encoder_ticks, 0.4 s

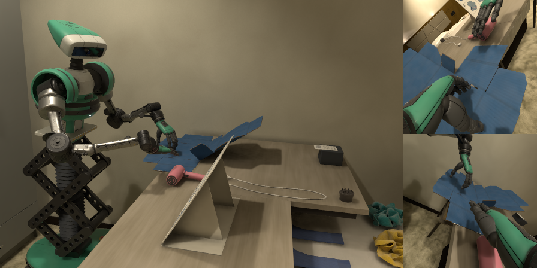R joints 35 41 -32 93 89 -66 -55, 502 -130 849, 5 23 -97, 24 94 24, 30, tips 56 104 74, 27 143 97, 4 154 102, -18 145 97, -40 120 88. L joints 8 33 -13 126 35 -78 1, 436 167 847, 0 0 -100, -87 49 0, 80, tips 15 1 125, 21 -94 126, 4 -94 125, -12 -95 122, -28 -96 107. Torso joints 258. Base. Camera 985 -1706 1462, -18 95 -27, 98 19 3
2449,2516,1684,3106,3062,1297,1417,30,56,104,74,27,143,97,4,154,102,-18,145,97,-40,120,88,2138,2419,1903,3477,2446,1163,2060,80,15,1,125,21,-94,126,4,-94,125,-12,-95,122,-28,-96,107,258,0,0,2048

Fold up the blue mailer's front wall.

2396,2521,1681,3173,3033,1353,1459,30,56,104,74,27,143,97,4,153,102,-18,144,98,-40,123,85,2190,2445,1910,3392,2562,1188,1933,91,15,9,124,21,-101,126,4,-103,125,-12,-102,122,-28,-102,104,258,0,0,2048
